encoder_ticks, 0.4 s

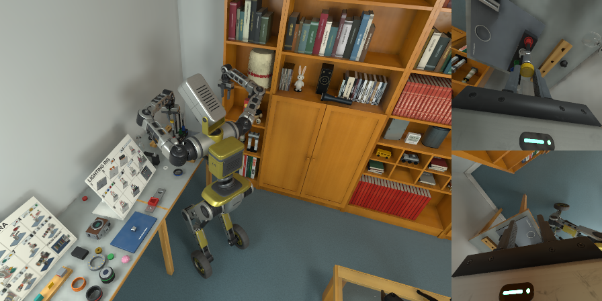R joints 125 62 -108 77 -78 107 89, 452 -430 312, 0 0 -100, -96 -26 0, 42. L joints 109 9 -101 70 -72 79 15, 523 -15 236, 13 -12 -98, 70 71 0, 27. Torso joints 323. Base. Camera -900 742 1227, 59 -52 -62, -64 -77 3
3473,2758,824,2922,1166,3265,3056,42,3288,2148,894,2843,1227,2947,2216,27,323,0,0,2048

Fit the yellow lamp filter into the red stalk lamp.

3473,2758,824,2922,1166,3265,3056,42,3288,2152,892,2851,1225,2945,2222,0,323,0,0,2048
